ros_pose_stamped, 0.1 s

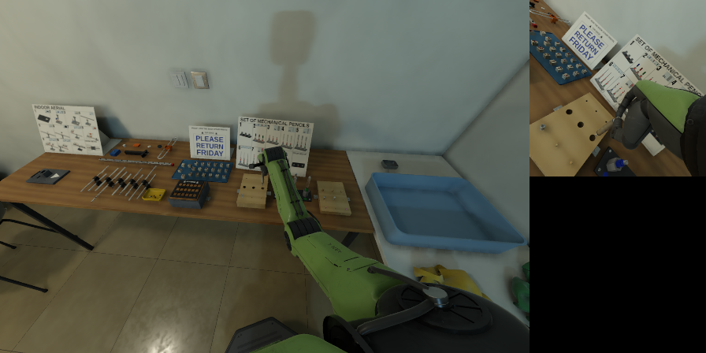R 710 -192 156, 9 -1 -100, 99 -8 9, 0, tips 18 36 106, 19 53 108, 6 44 64, -10 43 57. Base. Head -17 45. Camera 128 -24 737, 67 -20 -71, -29 -96 0
pose: {position: {x: 0.7099, y: -0.1918, z: 0.1562}, orientation: {x: 0.735, y: 0.676, z: 0.029, w: 0.033}}
gripper: {position: 0.0000}
thumb: {thumb_x: 0.0179, thumb_y: 0.0365, thumb_z: 0.1062}
index: {index_x: 0.0194, index_y: 0.0532, index_z: 0.1080}
middle: {middle_x: 0.0065, middle_y: 0.0444, middle_z: 0.0641}
ring: {ring_x: -0.0101, ring_y: 0.0428, ring_z: 0.0566}
base: {forward: 0.0000, left: 0.0000, turn_left: 0.000}
head: {pan: -0.293, tilt: 0.791}

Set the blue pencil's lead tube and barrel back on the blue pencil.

pose: {position: {x: 0.7054, y: -0.2063, z: 0.1851}, orientation: {x: 0.750, y: 0.660, z: 0.024, w: 0.026}}
gripper: {position: 0.0003}
thumb: {thumb_x: 0.0184, thumb_y: 0.0406, thumb_z: 0.1044}
index: {index_x: 0.0201, index_y: 0.0486, index_z: 0.1054}
middle: {middle_x: 0.0065, middle_y: 0.0445, middle_z: 0.0647}
ring: {ring_x: -0.0101, ring_y: 0.0429, ring_z: 0.0565}
